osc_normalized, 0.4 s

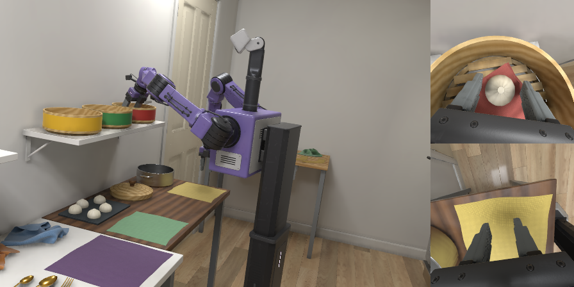R 419 -394 907, 0 0 -100, -99 -17 0, 40. L 677 -4 1218, 52 -10 -85, -18 -98 0, 66. Base. Camera -567 1549 1457, 43 -88 -18, -88 -45 11

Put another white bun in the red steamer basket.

[0.000, 0.000, 0.000, 0.000, 0.000, 0.000, 0.16, -0.004, 0.001, 0.012, 0.000, 0.000, 0.000, -0.40, 0.000, 0.000, 0.000]
